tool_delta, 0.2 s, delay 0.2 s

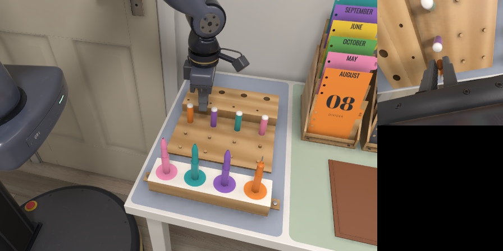R 30 471 579, 1 100 0, -17 1 -99, 12. Base. Camera 537, -1 69 73, 100 2 0

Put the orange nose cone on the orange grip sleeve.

R521533420504501452497 B500500500
